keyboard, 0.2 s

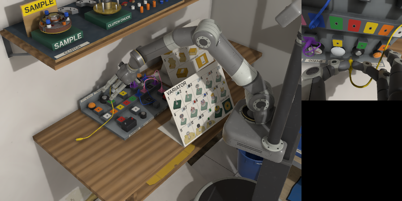R -184 1123 1529, -45 85 27, -57 -4 -82, 3, tips 0 -17 159, 30 94 177, 0 10 161, -30 93 177. Base. Camera 2116, -1 63 78, 100 1 0

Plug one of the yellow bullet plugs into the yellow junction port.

> d11 f28 w36 e2 l1 x3 thumb 0 -1 1 index 0 -1 0 middle 0 3 3
